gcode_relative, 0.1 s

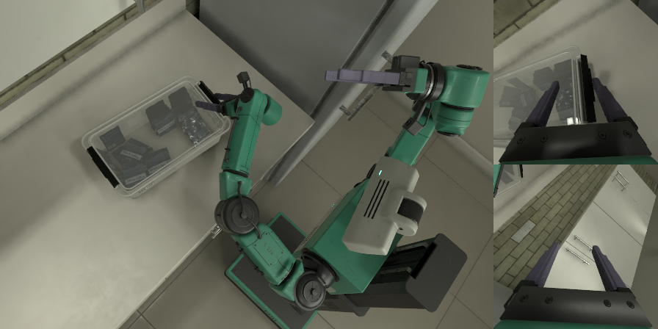R 330 -23 1487, 76 65 -6, -30 44 85, 67. L 616 -36 1016, 77 10 -63, -14 -94 -32, 67. Camera 262 409 2008, 13 -35 -93, -73 -66 15

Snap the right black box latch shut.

T1 G91 G1 X0.1 Y0.5 Z0.0
T2 G91 G1 X0.4 Y1.7 Z1.3 A-1.9 B-0.1 C0.1 S66.8
